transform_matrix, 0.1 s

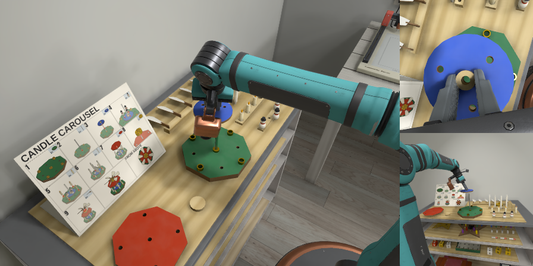R 629 -132 248, 16 -39 -91, -93 -38 0, 22. Base. Camera 323 521 834, 34 -63 -70, -88 -48 0
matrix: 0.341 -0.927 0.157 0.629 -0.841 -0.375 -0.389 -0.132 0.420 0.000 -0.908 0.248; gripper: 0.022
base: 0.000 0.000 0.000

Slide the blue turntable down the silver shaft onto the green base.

matrix: 0.397 -0.898 0.187 0.618 -0.813 -0.439 -0.383 -0.153 0.427 0.000 -0.904 0.233; gripper: 0.000
